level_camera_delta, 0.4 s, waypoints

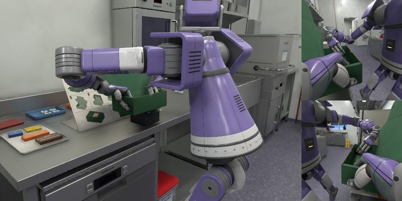R 57 310 1196, 30 82 -48, -71 -14 -69, 4, tips 14 33 124, 21 52 125, 4 52 125, -12 52 122. L -91 307 1036, 52 81 -28, -67 18 -72, 4, tips 16 -34 124, 21 -54 125, 4 -52 125, -13 -50 122. Base. Camera 1344, 0 26 97, 100 -1 0

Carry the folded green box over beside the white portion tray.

R499500499500499500496t502525490i499491496m501495498r501494497 L500500501500498500496t503476490i499510496m501505498r501506497 B510557499
